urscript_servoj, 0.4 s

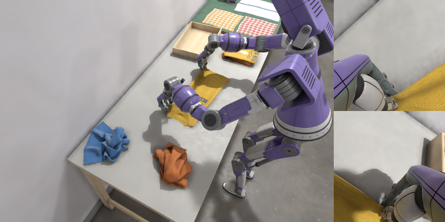R joints 61 31 -46 79 39 -79 34, 534 -187 35, -34 1 -94, 94 -3 -34, 0, tips 16 41 124, 23 55 127, 3 52 124, -13 56 123. L joints 57 29 -35 74 37 -80 19, 545 228 34, -34 1 -94, -94 3 34, 1, tips 16 -38 124, 23 -53 126, 4 -55 125, -13 -56 123. Torso joints 484. Base. Camera 68 967 1091, 35 -52 -78, -83 -55 0
servoj([1.0565, 0.5326, -0.8105, 1.3839, 0.6752, -1.3807, 0.5867]) # right
rq_move(255) # right
set_thumb([0.016, 0.041, 0.124]) # right
set_index([0.023, 0.055, 0.127]) # right
set_middle([0.003, 0.052, 0.124]) # right
set_ring([-0.013, 0.056, 0.123]) # right
servoj([1.0020, 0.5047, -0.6107, 1.2988, 0.6375, -1.3877, 0.3383]) # left
rq_move(253) # left
set_thumb([0.016, -0.038, 0.124]) # left
set_index([0.023, -0.053, 0.126]) # left
set_middle([0.004, -0.055, 0.125]) # left
set_ring([-0.013, -0.056, 0.123]) # left
set_torso([0.484])
set_base([0.000, 0.000, 0.0000])

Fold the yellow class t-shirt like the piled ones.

rq_move(111) # right
set_thumb([0.015, 0.013, 0.125]) # right
set_index([0.021, 0.080, 0.125]) # right
set_middle([0.004, 0.082, 0.125]) # right
set_ring([-0.013, 0.081, 0.122]) # right
rq_move(109) # left
set_thumb([0.015, -0.013, 0.125]) # left
set_index([0.021, -0.081, 0.125]) # left
set_middle([0.004, -0.081, 0.125]) # left
set_ring([-0.012, -0.081, 0.122]) # left
set_base([0.000, 0.000, 0.0001])
